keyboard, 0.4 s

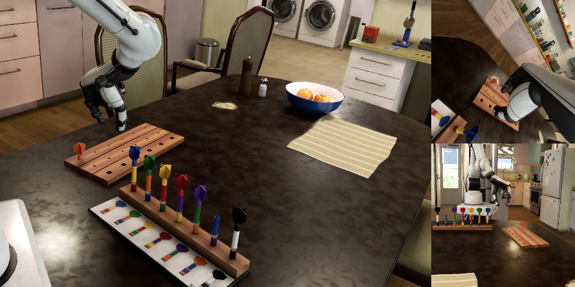R -222 464 994, 15 96 22, -84 0 54, 26, tips 22 34 177, 22 100 178, 9 62 105, -14 57 94, -30 55 85. Camera 659, 5 45 89, 99 -11 0

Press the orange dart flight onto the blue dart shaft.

> a68 f24 w61 q16
